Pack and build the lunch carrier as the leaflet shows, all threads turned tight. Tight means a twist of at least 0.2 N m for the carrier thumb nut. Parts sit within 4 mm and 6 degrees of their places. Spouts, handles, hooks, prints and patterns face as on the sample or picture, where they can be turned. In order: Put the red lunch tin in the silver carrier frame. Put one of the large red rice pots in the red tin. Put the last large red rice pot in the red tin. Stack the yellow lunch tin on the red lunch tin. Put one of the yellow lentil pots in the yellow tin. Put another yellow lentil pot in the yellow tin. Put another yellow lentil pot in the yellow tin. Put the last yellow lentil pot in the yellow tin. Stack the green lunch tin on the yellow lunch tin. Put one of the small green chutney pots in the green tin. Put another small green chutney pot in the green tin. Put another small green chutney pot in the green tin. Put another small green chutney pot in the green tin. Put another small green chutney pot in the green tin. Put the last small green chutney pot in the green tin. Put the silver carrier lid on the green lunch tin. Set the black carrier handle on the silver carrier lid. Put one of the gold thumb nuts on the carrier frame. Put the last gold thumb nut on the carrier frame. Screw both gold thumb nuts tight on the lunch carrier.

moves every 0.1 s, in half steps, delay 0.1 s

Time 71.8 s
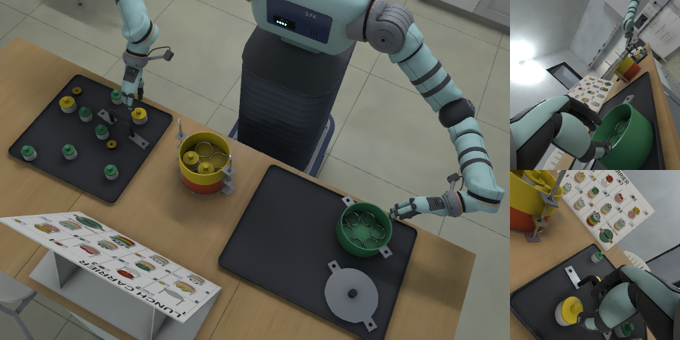C560 R437762454500600500463500407018t513518604i513560605m506537562e423689541 L609759371449586493585551512027t513480604i518441605m504441605e659746445

hold
R502504502
R502512500t500503500i500498500
R502524500t500505500i500496500
R502530500
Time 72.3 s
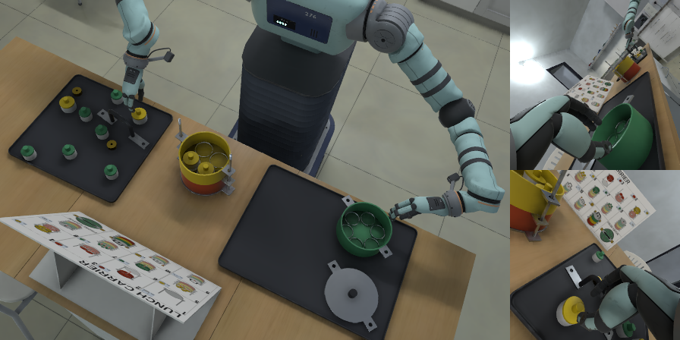C560 R437764453500600500463500407017t513519604i513560605m506537562e423690540 L610759372449586493585551512027t513480604i518441605m504441605e659746445

R500526500t500504500i500496500
R500516502t500504500i500496500
R502506502i500496500
Rt500504500i500496500
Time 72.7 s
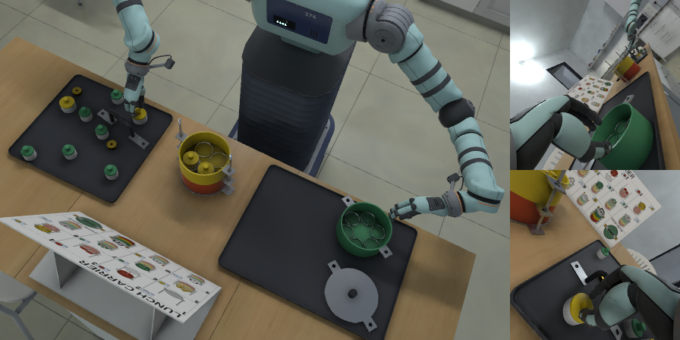C560 R437770453500600500462500407009t513524604i513556605m506537562e422692538 L609759371449586493585551512027t513480604i518441605m504441605e659746445

R500498502t499504500i500496500
Rt499504500i500496500
Rt499504500i500495500
R500494502t500503499i500496499
